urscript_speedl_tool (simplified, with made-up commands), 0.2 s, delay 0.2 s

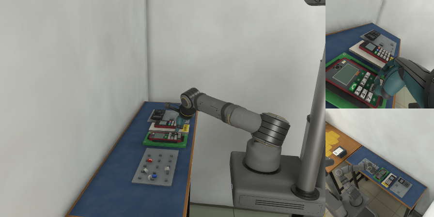R 56 505 1071, -32 95 -3, 23 11 97, 4, tips 15 26 90, 15 49 92, 6 36 58. Base. Camera 538, 0 35 94, 100 0 0

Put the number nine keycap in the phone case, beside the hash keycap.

speedl(in_tool([-0.006, 0.001, 0.023, -0.05, -0.38, -0.09]), a=5)
rq_move(255)
set_thumb([0.000, 0.000, 0.000])
set_index([0.000, 0.000, 0.000])
set_middle([0.000, 0.000, 0.000])
set_base([0.000, 0.000, 0.00])
